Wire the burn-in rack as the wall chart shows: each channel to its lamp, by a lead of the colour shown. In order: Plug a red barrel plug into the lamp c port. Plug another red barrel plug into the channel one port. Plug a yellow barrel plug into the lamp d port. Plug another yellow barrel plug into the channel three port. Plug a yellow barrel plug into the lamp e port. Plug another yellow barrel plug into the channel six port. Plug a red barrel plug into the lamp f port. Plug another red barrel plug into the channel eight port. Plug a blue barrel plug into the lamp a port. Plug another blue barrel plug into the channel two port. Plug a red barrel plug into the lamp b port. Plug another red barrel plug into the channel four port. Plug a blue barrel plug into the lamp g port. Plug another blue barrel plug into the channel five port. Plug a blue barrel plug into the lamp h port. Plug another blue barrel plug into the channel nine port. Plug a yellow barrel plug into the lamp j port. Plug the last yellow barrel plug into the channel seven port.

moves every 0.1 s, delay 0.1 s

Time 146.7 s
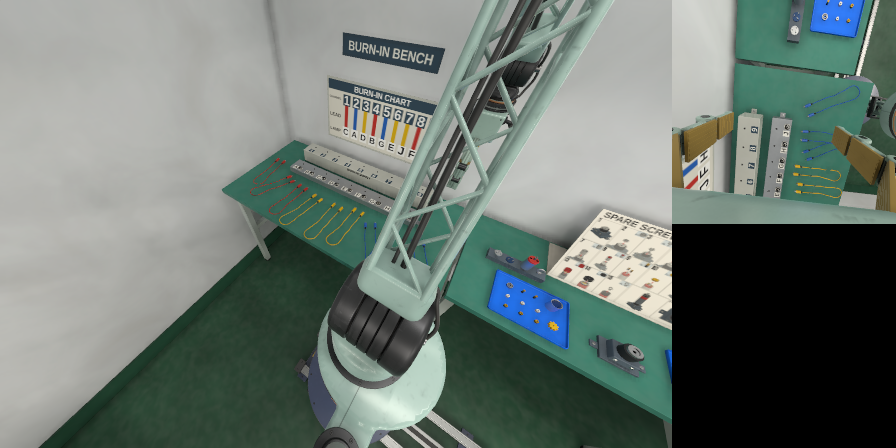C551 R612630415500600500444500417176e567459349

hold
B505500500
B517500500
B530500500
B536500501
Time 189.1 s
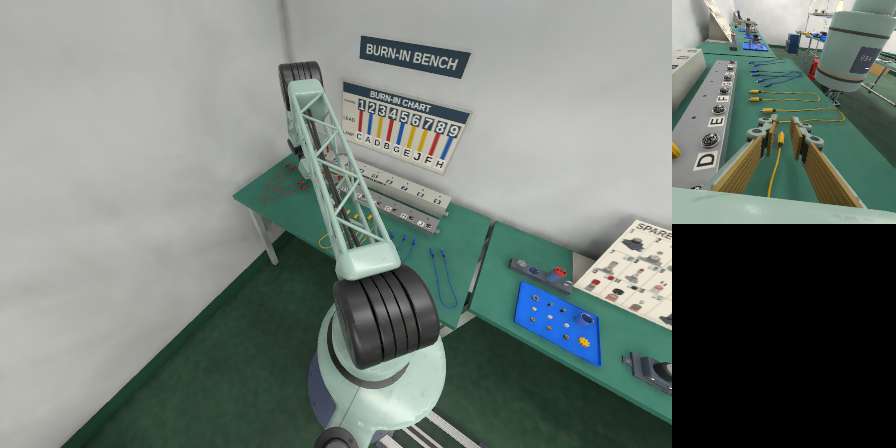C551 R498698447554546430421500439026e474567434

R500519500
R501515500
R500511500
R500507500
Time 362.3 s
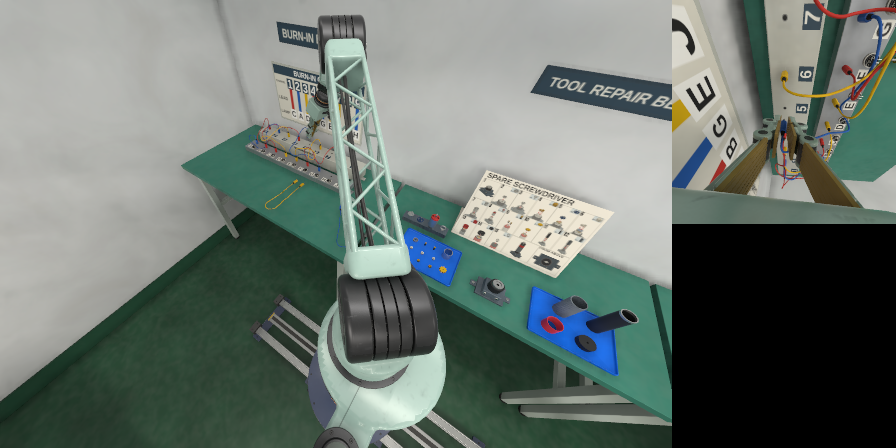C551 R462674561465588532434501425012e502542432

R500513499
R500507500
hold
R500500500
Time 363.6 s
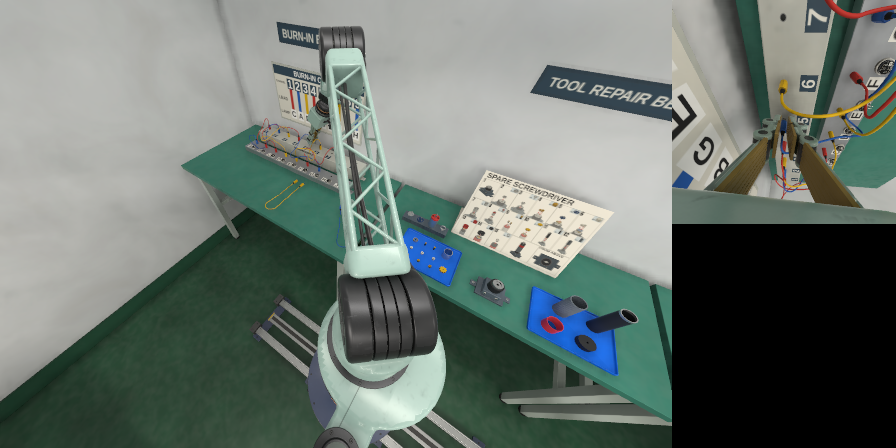C551 R462683561465588533434501425012e503546434

R500512500
R500512500
R500511500
R500506500
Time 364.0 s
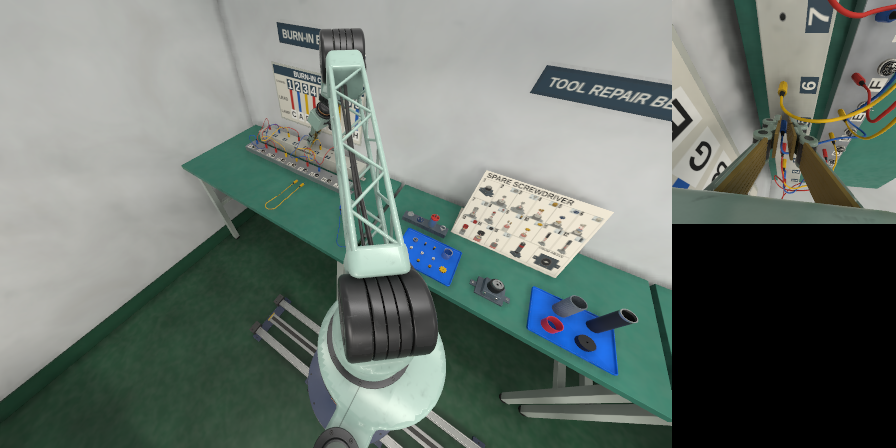C551 R462684561464587533434501425013e503547434

R501500499
R500499499
hold
hold
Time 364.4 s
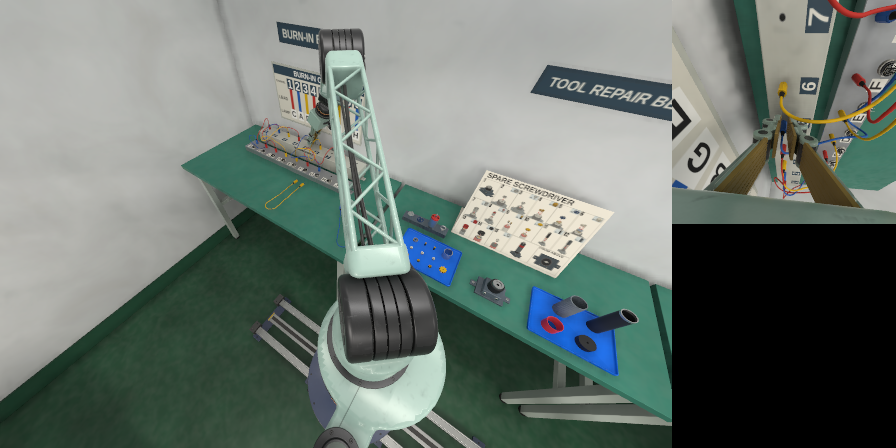C551 R462684561465588533433501425012e502547434

R501499500500500501513
hold
hold
hold
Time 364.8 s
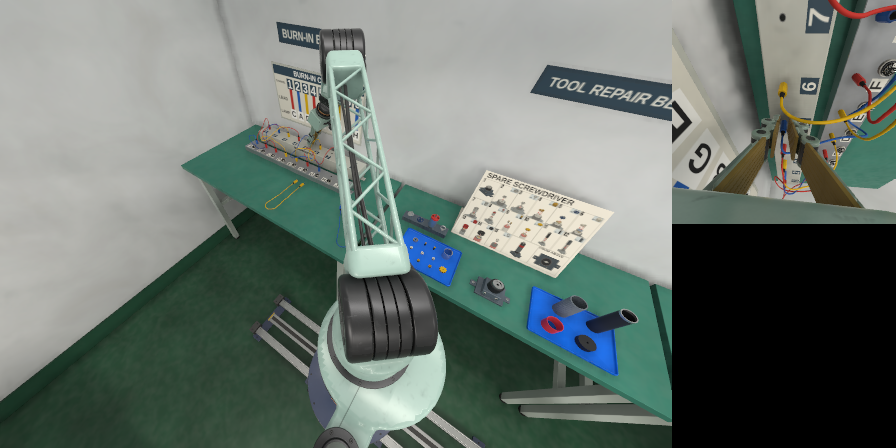C551 R463684561464587533433501425026e503547434

R500501500
hold
R500494499
R501483498
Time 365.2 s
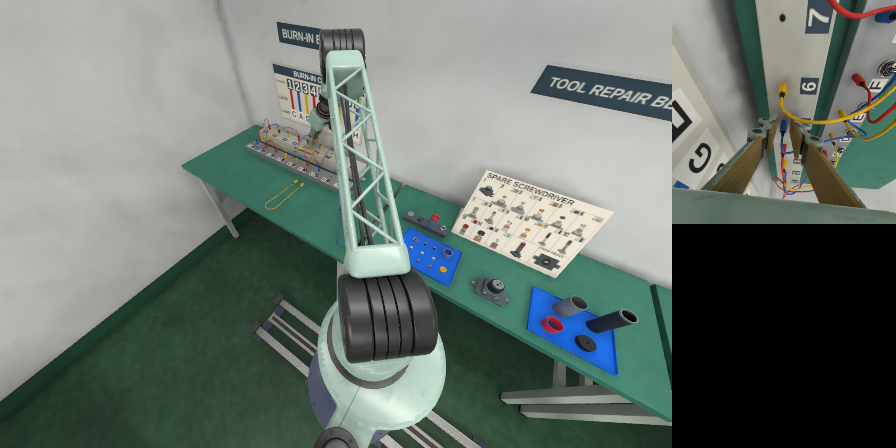C551 R463684561464587533433501425026e503546434

R504469497
R506456496
R506449493
R505447492
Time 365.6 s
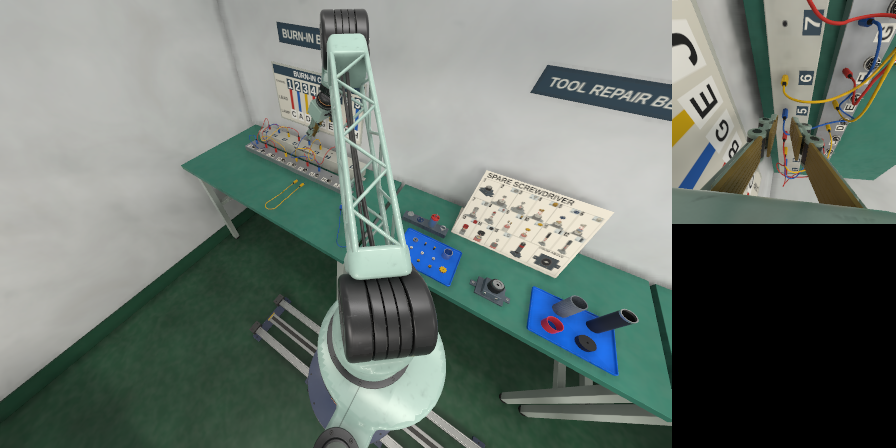C551 R465663559464587534433501426026e505533429

R506450487
R506451482
R506456472498499499500
R505465463
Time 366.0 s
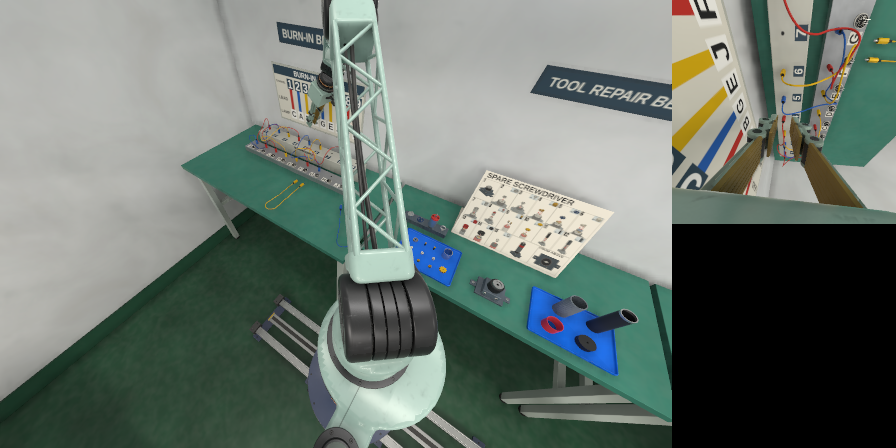C551 R467645551465587534433502426026e506514419

R503476459495497497500
R501483460491494492500
R498491468487492489500
R497495476486491487500
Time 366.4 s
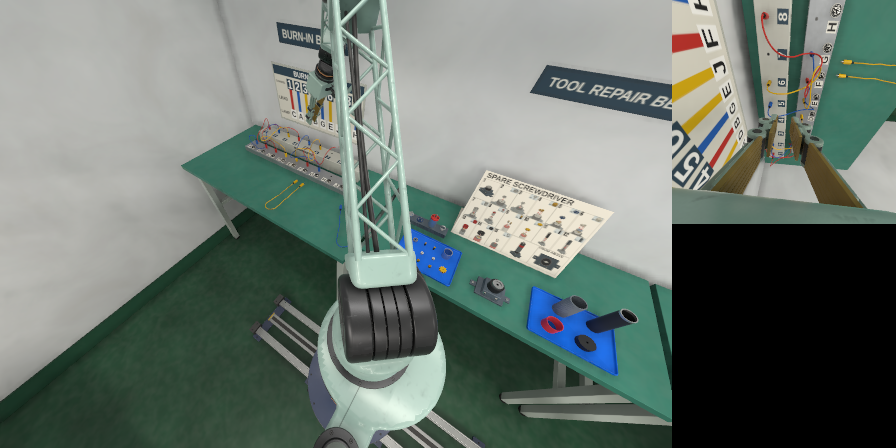C551 R468637535470592524438501421026e505502411

R497498483486491486500
R495500486487491486500
R496501488488492485500
R496502489488492485500
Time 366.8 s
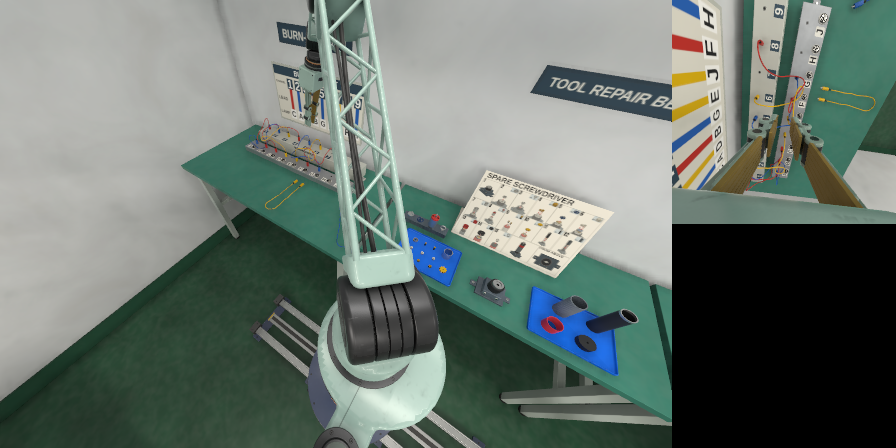C551 R467636527490599503450498413026e496509415

R495502490489491485500
R494503490490491485500
R494504489490491484500
R493504489491491484500
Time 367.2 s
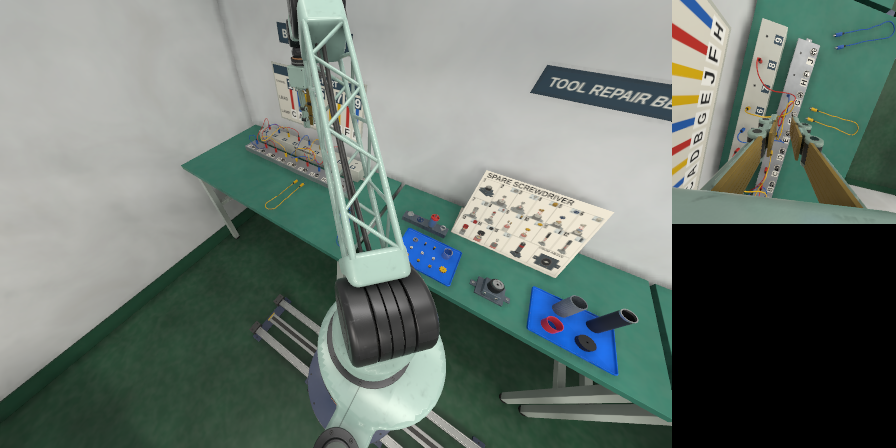C551 R465636523511599490461495408026e485522420

R494505488491491484500
R494504487492491483500
R494506488493490483500
R494506486493490483500
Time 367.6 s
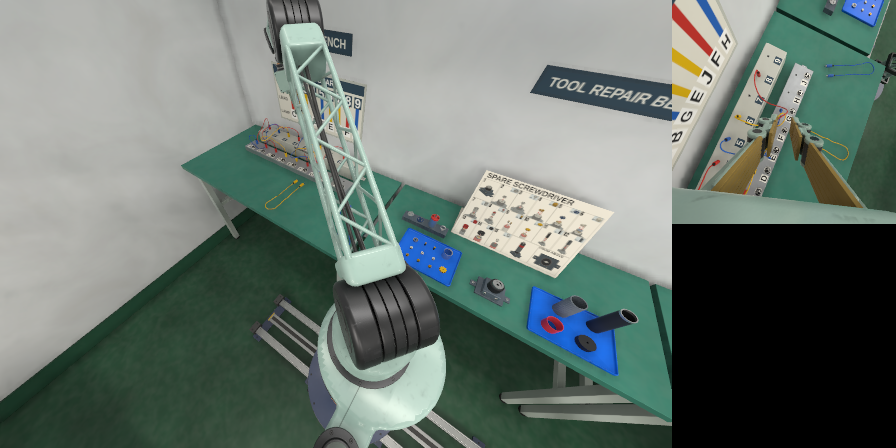C551 R462637518531594484471493404026e473533422

R494506485494489483500
R494507485495489484500
R494507484496489484500
R495508484496488484500
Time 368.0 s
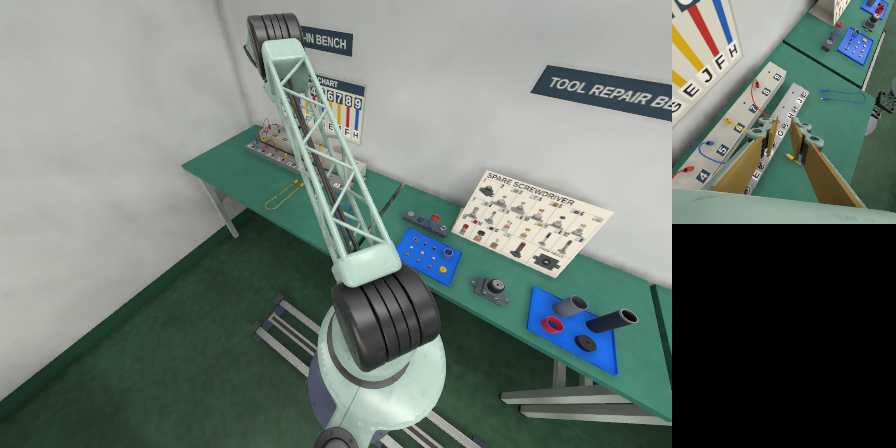C551 R460640512553583484485491402026e460539420

R495508484497487484500
R495507483498487485500
R495507482498487486500
R496507482499486486500
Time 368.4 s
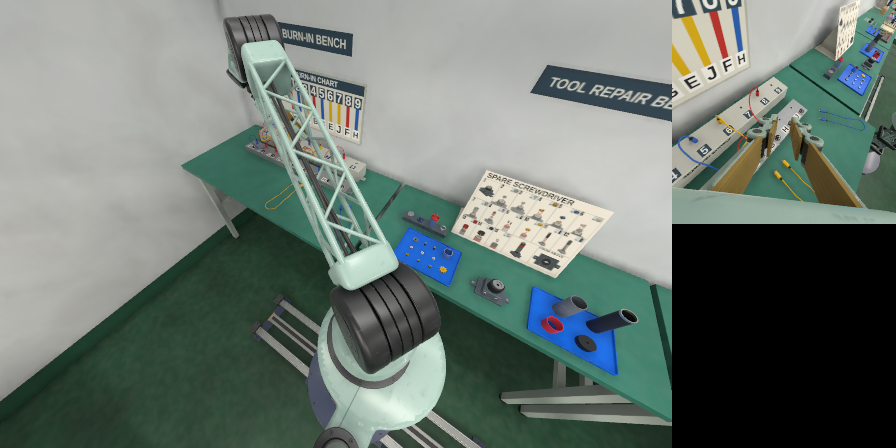C551 R459643505571570493502489401026e449537414

R497508482500485487500
R497509481500485488500
R498509480500485489500
R498510480501484490500
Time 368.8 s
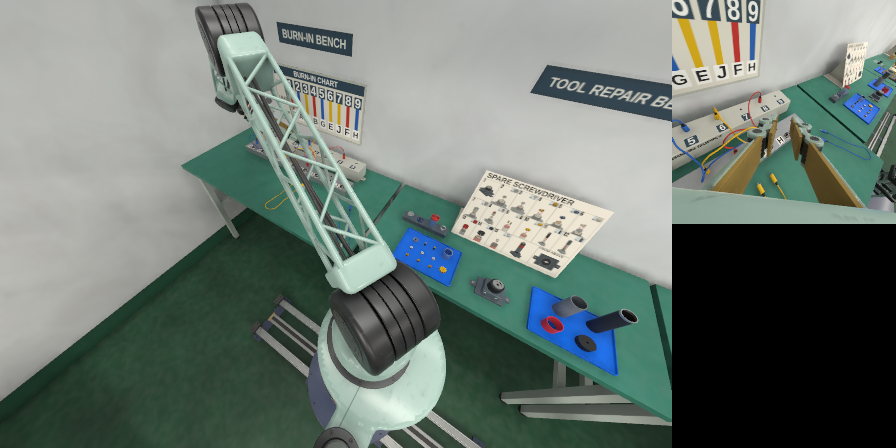C551 R458647496583554514525486404026e440531406

R498508483501486492500
R499505488500491495500
R500504494499496498500
hold
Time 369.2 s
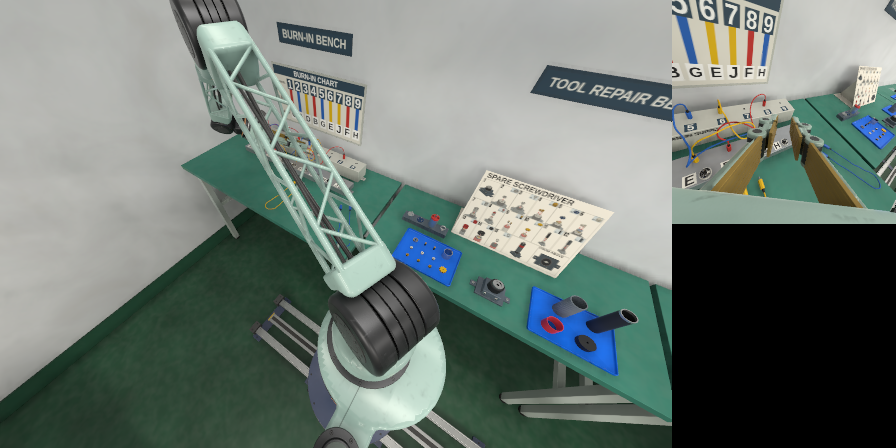C551 R458649491584548525536485408026e435527401

hold
R500500500
R500500500500500500500
hold
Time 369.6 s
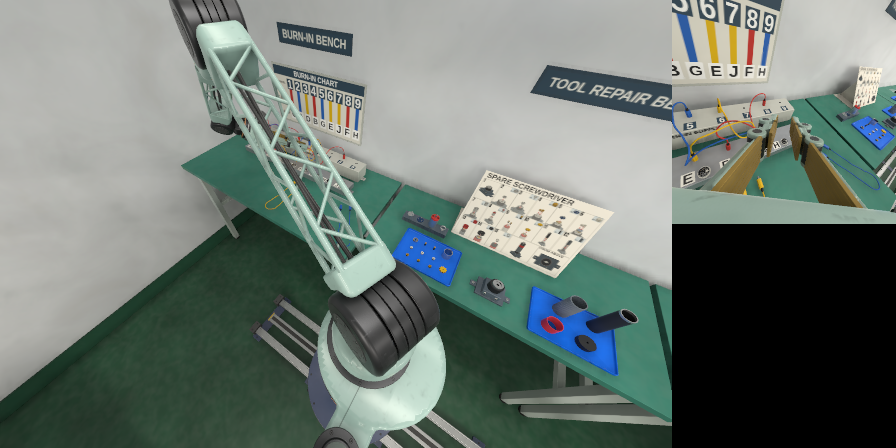C551 R458649491584549524536485408026e436527401

hold
B496500500
B486500500
B473500500
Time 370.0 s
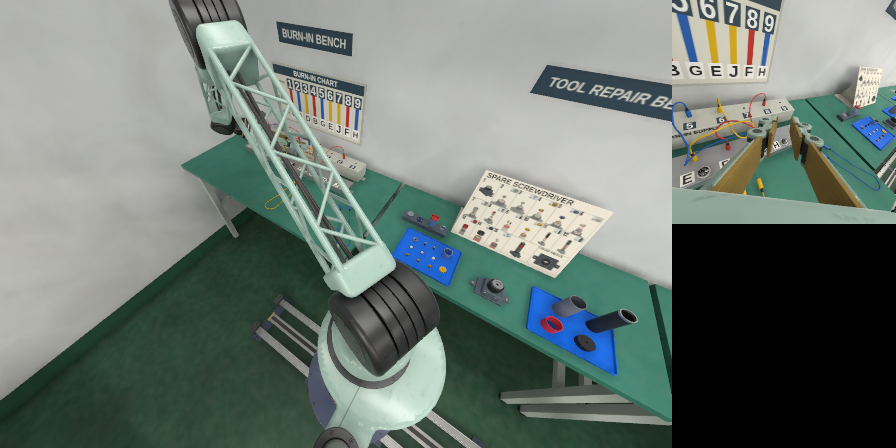C551 R458650491584548524535485408026e436527400

B460500500
B451500500
B446500501
B444500501
